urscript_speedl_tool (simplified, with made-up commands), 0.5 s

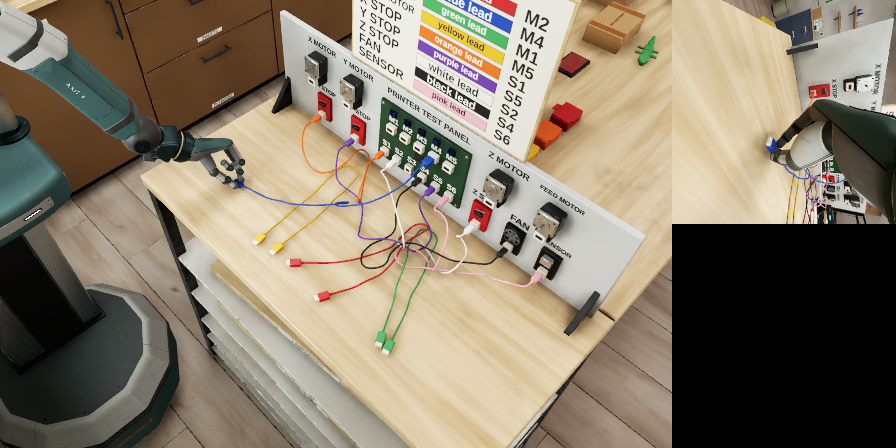R -230 990 908, 48 82 -30, 64 -9 77, 0, tips 14 36 124, 16 57 125, 6 44 68. Base. Camera 1009, -1 78 62, 100 1 0

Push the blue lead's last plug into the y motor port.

speedl(in_tool([0.003, -0.001, 0.003, 0.04, 0.00, -0.07]), a=5)
rq_move(248)
set_thumb([0.000, -0.003, 0.000])
set_index([0.000, 0.006, 0.000])
set_middle([0.000, 0.000, 0.000])
set_base([0.000, 0.000, 0.000])
